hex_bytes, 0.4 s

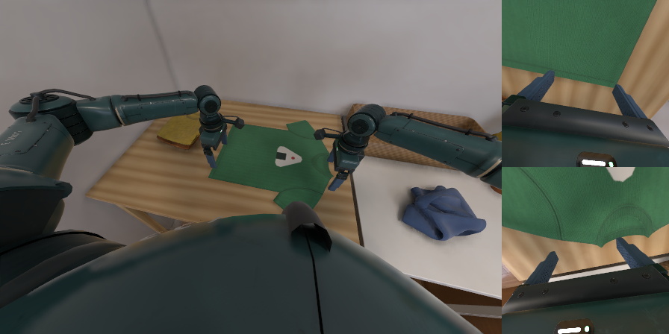R 269 453 323, 0 100 0, 24 0 97, 109. L -117 458 417, 0 100 0, -24 0 -97, 109. Base. Head 14 53. Camera 1276, 0 79 61, 100 0 0

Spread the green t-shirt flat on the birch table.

83F7DE89D8008008007DF7F382C88D7E48078007DF800800800800800
